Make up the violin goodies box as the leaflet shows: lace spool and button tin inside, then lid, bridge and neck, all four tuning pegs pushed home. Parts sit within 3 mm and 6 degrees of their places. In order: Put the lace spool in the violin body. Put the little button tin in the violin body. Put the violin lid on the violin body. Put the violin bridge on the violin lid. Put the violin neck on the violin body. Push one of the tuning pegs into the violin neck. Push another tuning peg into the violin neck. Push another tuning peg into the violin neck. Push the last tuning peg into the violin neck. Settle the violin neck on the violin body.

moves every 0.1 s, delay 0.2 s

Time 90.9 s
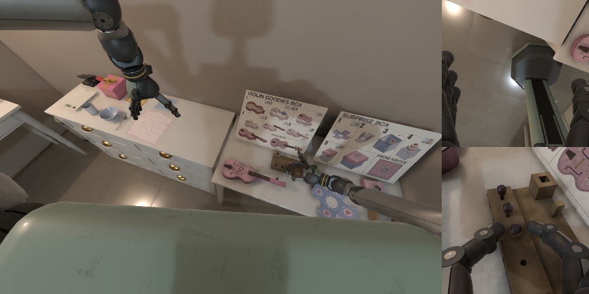C559 R598687327431546555556486582022t500479645i523602629m500519646r477602629e639584245 L444598345500600501600500494126t500576645i523426647m500426647r477426647e391506296

hold
Rt500503500m500497500
Rt500504500m500495500
Rt500504500
Rt500504500m500495500
Rt500504500m500495500
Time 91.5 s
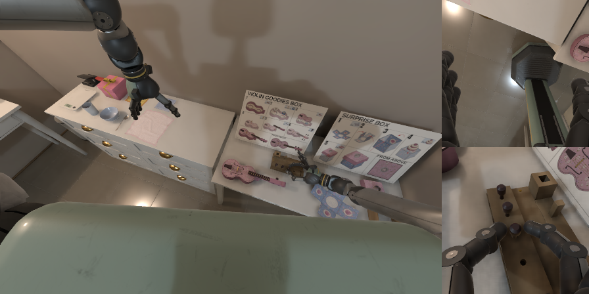C559 R598687327431546555556486582016t500482645i523602629m500516646r477602629e639584245 L444598345500600501600500494126t500576645i523426647m500426647r477426647e391506296

Rt500504500
Rt500503499i500499501m500494498r500499501
Rt500508497i500496504m500487494r500494505
Rt500511495i500494505m500481491
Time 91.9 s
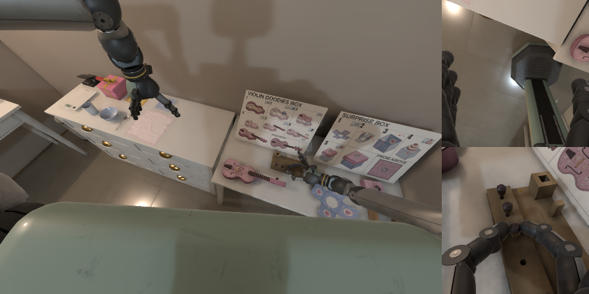C559 R598687327431546555556486582011t500485645i523602629m500513647r477602629e639584245 L444598345500600501600500494126t500576645i523426647m500426647r477426647e391506296

Ri500494505m500483492r500494505
Rt500512495i500494505m500482492r500494505
Ri500494505r500493505
Ri500493505r500493505
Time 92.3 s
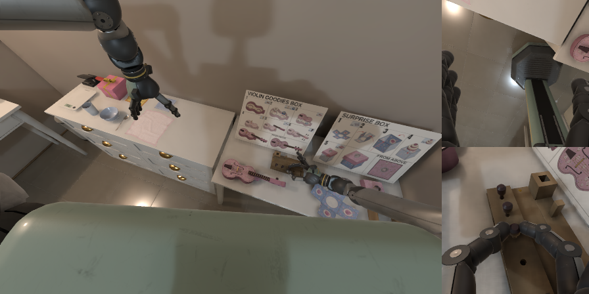C559 R598687327431546555556486582008t500486644i523597634m500511646r477596635e639584245 L444598345500600501600500494126t500576645i523426647m500426647r477426647e391506296

hold
Rr500495503
Ri500496502
Ri500495503r500497502
Ri500495503r500497502
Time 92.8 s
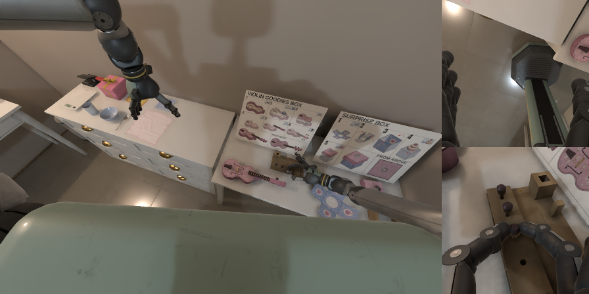C559 R598687327431546555556486582008t500486644i523589640m500511646r477587641e639584245 L444598345500600501600500494126t500576645i523426647m500426647r477426647e391506296

Rt500512495i500495502
R499499500i500497501r500499500
Ri500497501
Ri500496502r500499500
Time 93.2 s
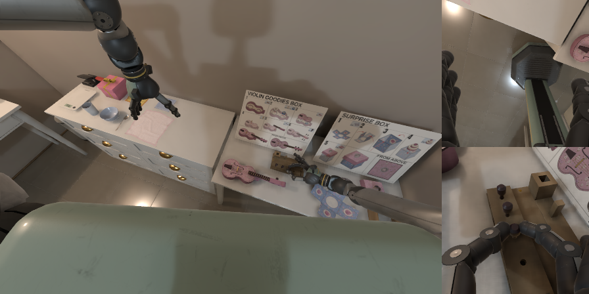C559 R598687327431546555556486582008t500486644i523582643m500511646r477584643e639584245 L444598345500600501600500494126t500576645i523426647m500426647r477426647e391506296

R499497499r500497501
R499490499501500499500
R499482499502498497500r500496502
R498483499505492491500
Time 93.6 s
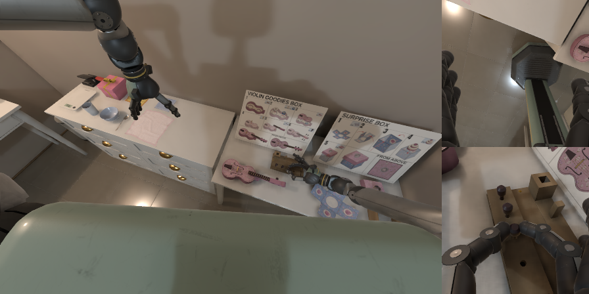C559 R598687327431546555556486582008t500486644i523579645m500511646r477583643e639584245 L444598345500600501600500494126t500576645i523426647m500426647r477426647e391506296

R497487499510486483500
R494490499514480477500
R493491498515475473500
R492491498516470472500
